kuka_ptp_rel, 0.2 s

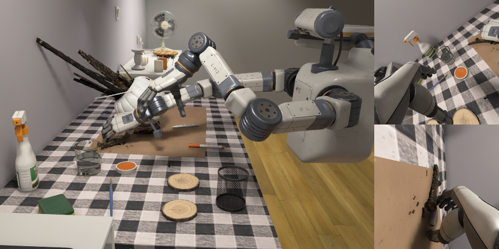R joints 84 13 -107 36 -132 36 -163, 724 -197 14, 36 -55 -75, 88 46 9, 57, tips 11 11 124, 21 83 125, 4 83 125, -12 83 122, -28 85 109. L joints 87 24 -53 86 52 -102 46, 544 94 211, 0 0 -100, -100 0 0, 96, tips 15 12 123, 21 -106 124, 4 -106 125, -13 -107 122, -28 -104 102. Torso joints 406. Camera 539 1021 507, -7 -94 -33, -100 6 3

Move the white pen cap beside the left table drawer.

R: PTP_REL {A1 0.65, A2 0.10, A3 0.08, A4 0.65, A5 0.87, A6 1.11, A7 -1.08}
R: GRIP(50.0)
R: SET_thumb({thumb_x -2.4, thumb_y 7.7, thumb_z -0.7})
R: SET_index({index_x -0.2, index_y -4.1, index_z 0.0})
R: SET_middle({middle_x 0.0, middle_y -1.9, middle_z 0.1})
R: SET_ring({ring_x 0.0, ring_y -3.1, ring_z 0.0})
R: SET_little({little_x 0.0, little_y -3.4, little_z 0.0})
L: PTP_REL {A1 -0.01, A2 0.10, A3 0.06, A4 0.19, A5 0.04, A6 -0.07, A7 0.06}
